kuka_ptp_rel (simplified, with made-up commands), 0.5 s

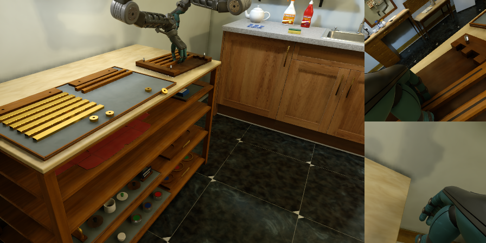R joints -31 16 3 126 11 -58 8, 364 -292 974, 0 0 -100, 100 0 0, 26, tips 15 27 124, 24 67 125, 6 67 125, -10 40 66. L joints 11 2 -76 80 -135 86 82, 112 -102 851, 4 2 -100, 98 20 5, 20, tips 13 -29 125, 22 -64 124, 3 -64 123, -10 -40 66. Torso joints 579. Base. Camera -983 887 1295, 62 -60 -50, -67 -74 5

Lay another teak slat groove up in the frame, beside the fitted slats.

R: GRIP(26.0)
L: PTP_REL {A1 -1.57, A2 9.64, A3 2.60, A4 18.09, A5 1.66, A6 7.48, A7 4.86}
L: GRIP(25.6)
L: SET_thumb({thumb_x 0.9, thumb_y 2.1, thumb_z -1.1})
L: SET_index({index_x 1.0, index_y -0.5, index_z 0.0})
L: SET_middle({middle_x 3.0, middle_y -1.7, middle_z 1.7})
